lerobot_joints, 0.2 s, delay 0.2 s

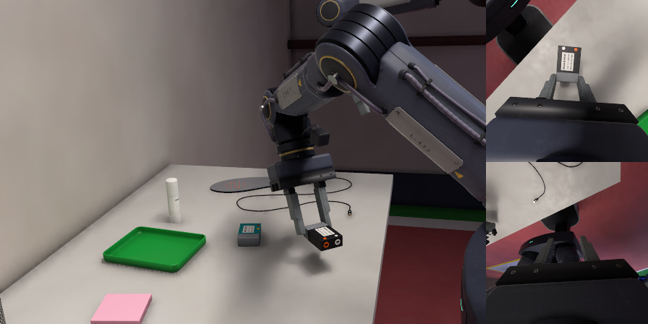R joints 17 19 13 81 -14 103 18, 385 -301 969, -40 18 -90, -32 -95 -5, 50. L joints -19 54 20 78 -34 91 5, 432 23 825, -29 29 -91, 72 69 -1, 41. Torso joints 386. Camera 197 892 1241, 37 -88 -31, -93 -37 -6
{"right_j1.pos": 16.6, "right_j2.pos": 18.9, "right_j3.pos": 13.0, "right_j4.pos": 81.3, "right_j5.pos": -13.8, "right_j6.pos": 103.3, "right_j7.pos": 18.2, "right_grip.pos": 46, "left_j1.pos": -19.0, "left_j2.pos": 54.4, "left_j3.pos": 20.1, "left_j4.pos": 77.6, "left_j5.pos": -33.5, "left_j6.pos": 90.9, "left_j7.pos": 5.3, "left_grip.pos": 37, "t1.pos": 386.2}

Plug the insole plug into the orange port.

{"right_j1.pos": 14.9, "right_j2.pos": 18.3, "right_j3.pos": 15.2, "right_j4.pos": 85.2, "right_j5.pos": -18.9, "right_j6.pos": 98.9, "right_j7.pos": 10.2, "right_grip.pos": 46, "left_j1.pos": -19.1, "left_j2.pos": 50.6, "left_j3.pos": 19.5, "left_j4.pos": 74.5, "left_j5.pos": -25.5, "left_j6.pos": 95.0, "left_j7.pos": 14.5, "left_grip.pos": 28, "t1.pos": 386.2}
